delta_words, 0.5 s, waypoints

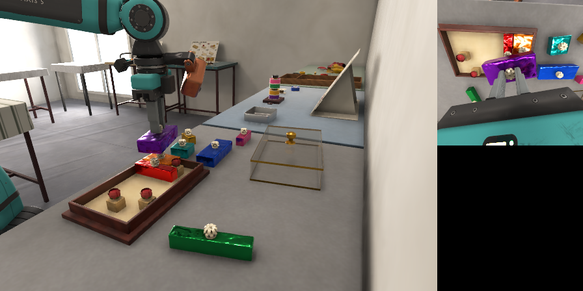R -143 192 596, 0 100 1, 20 -1 98, 21. Camera 1137, 0 38 93, 100 1 0

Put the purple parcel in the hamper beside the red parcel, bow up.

R left 25 down 18 near 76 cw 15 close 21
